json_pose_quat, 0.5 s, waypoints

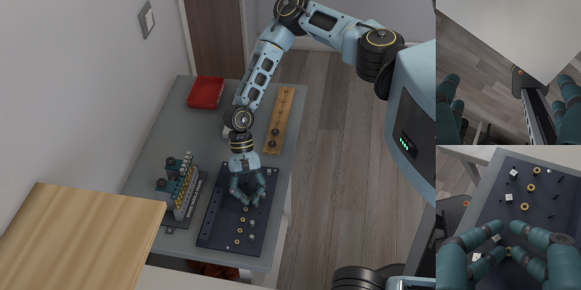R 390 -270 29, 15 55 -82, 97 -26 1, 6, tips 19 -13 129, 19 9 128, -19 10 128, -19 -10 128. L 442 261 285, 0 0 -100, 0 -100 0, 112, tips 19 66 131, 19 -66 131, -19 -66 131, -19 66 131. Base. Camera 628 460 1072, -16 -66 -73, -93 35 -11
{"right": {"position": [0.390, -0.270, 0.029], "rotation": [0.179, -0.757, -0.581, -0.238], "gripper": 0.006, "thumb": [0.019, -0.013, 0.129], "index": [0.019, 0.009, 0.128], "middle": [-0.019, 0.010, 0.128], "ring": [-0.019, -0.010, 0.128]}, "left": {"position": [0.442, 0.261, 0.285], "rotation": [0.001, 1.000, 0.001, -0.001], "gripper": 0.112, "thumb": [0.019, 0.066, 0.131], "index": [0.019, -0.066, 0.131], "middle": [-0.019, -0.066, 0.131], "ring": [-0.019, 0.066, 0.131]}, "base": [0.000, 0.000, 0.000]}

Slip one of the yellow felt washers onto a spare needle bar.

{"right": {"position": [0.390, -0.271, 0.027], "rotation": [0.180, -0.757, -0.581, -0.238], "gripper": 0.016, "thumb": [0.019, -0.015, 0.131], "index": [0.019, 0.014, 0.131], "middle": [-0.019, 0.014, 0.131], "ring": [-0.019, -0.015, 0.131]}, "left": {"position": [0.443, 0.260, 0.285]}}
